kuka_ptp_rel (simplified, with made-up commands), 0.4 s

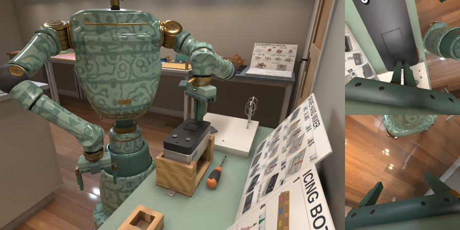R joints 77 24 -125 91 -130 58 -113, 387 -140 717, 0 0 -100, 0 100 0, 110. L joints 57 42 -49 108 123 -142 -147, 452 232 975, -1 -1 -100, -96 -27 1, 8. Torso joints 355. Base. Camera 1118 -67 1283, -88 27 -38, 29 96 0

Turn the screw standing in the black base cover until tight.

L: PTP_REL {A1 0.02, A2 0.00, A3 -0.03, A4 -0.04, A5 0.01, A6 -0.01, A7 -0.05}
L: GRIP(22.8)
